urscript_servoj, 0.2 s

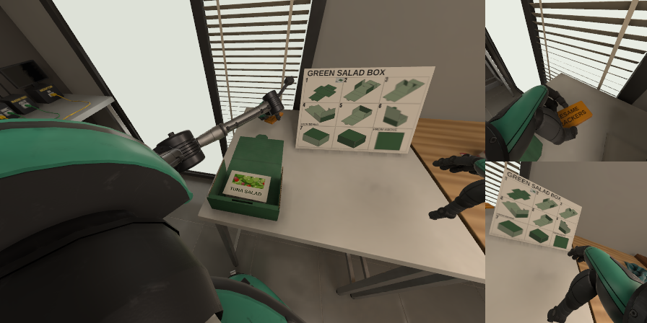R joints 30 33 -21 123 32 -76 34, 521 -119 1013, 22 28 -94, 95 13 27, 96, tips 15 -18 119, 21 112 121, 4 113 122, -12 113 119, -28 110 98. L joints 51 40 -39 74 9 -71 115, 686 410 929, 60 -9 -79, -15 -99 0, 27, tips 15 -17 124, 16 -73 126, 6 -45 62, -10 -42 57, -22 -41 52. Torso joints 278. Base. Head 41 42. Camera 101 55 1334, 49 49 -72, 66 -75 -6
servoj([0.5235, 0.5755, -0.3612, 2.1521, 0.5603, -1.3178, 0.5979]) # right
rq_move(0) # right
set_thumb([0.015, -0.018, 0.119]) # right
set_index([0.021, 0.112, 0.121]) # right
set_middle([0.004, 0.113, 0.122]) # right
set_ring([-0.012, 0.113, 0.119]) # right
set_little([-0.028, 0.110, 0.098]) # right
servoj([0.8901, 0.7038, -0.6754, 1.2913, 0.1625, -1.2426, 2.0116]) # left
rq_move(184) # left
set_thumb([0.015, -0.017, 0.124]) # left
set_index([0.016, -0.073, 0.126]) # left
set_middle([0.006, -0.045, 0.062]) # left
set_ring([-0.010, -0.042, 0.057]) # left
set_little([-0.022, -0.041, 0.052]) # left
set_torso([0.278])
set_base([0.000, 0.000, 0.0000])
set_head([0.7220, 0.7405])

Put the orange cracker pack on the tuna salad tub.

servoj([0.5241, 0.5752, -0.3616, 2.1505, 0.5600, -1.3175, 0.5974]) # right
set_thumb([0.015, -0.019, 0.119]) # right
set_index([0.021, 0.112, 0.120]) # right
set_ring([-0.012, 0.112, 0.119]) # right
set_little([-0.028, 0.110, 0.099]) # right
servoj([0.8856, 0.7180, -0.6652, 1.3205, 0.1750, -1.2628, 2.0028]) # left
rq_move(224) # left
set_thumb([0.016, -0.031, 0.123]) # left
set_index([0.017, -0.060, 0.123]) # left
set_little([-0.021, -0.041, 0.051]) # left
set_base([0.000, 0.000, -0.0004])
